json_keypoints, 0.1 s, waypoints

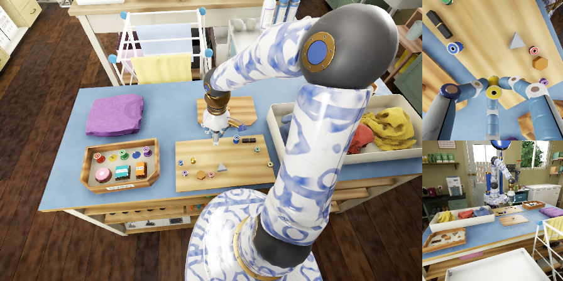R 422 86 117, 0 0 -100, -39 92 0, 18, tips 0 -16 147, 17 10 146, -15 8 146. Base. Camera 9 144 738, 54 -5 -84, -10 -100 0
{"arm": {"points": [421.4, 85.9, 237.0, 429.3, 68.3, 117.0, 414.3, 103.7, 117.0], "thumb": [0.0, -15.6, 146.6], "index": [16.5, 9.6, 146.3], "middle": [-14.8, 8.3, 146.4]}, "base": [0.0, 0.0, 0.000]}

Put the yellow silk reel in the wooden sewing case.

{"arm": {"points": [422.2, 147.5, 237.5, 427.2, 136.6, 117.5, 417.1, 158.4, 117.6], "thumb": [0.0, -6.8, 142.5], "index": [5.2, 3.1, 140.4], "middle": [-3.8, 2.1, 140.7]}, "base": [0.2, 0.0, -0.001]}
